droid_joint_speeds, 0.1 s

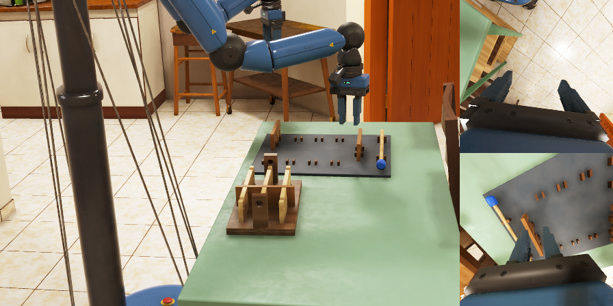R joints 6 23 76 0 -99 -58, 568 -271 118, -1 0 -100, -78 63 0, 28. L joints 17 26 88 0 -114 -17, 555 358 208, 0 0 -100, 0 100 0, 94. Torso joints 845. Base. Camera -169 -1976 705, 22 91 -34, 97 -25 -6

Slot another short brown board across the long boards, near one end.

[-0.27, 0.45, -0.95, -0.03, 0.52, -0.41, 0.70, 0.00, -0.01, 0.02, 0.00, -0.01, 0.00, 0.00, 0.000, 0.000, 0.000, 0.00]
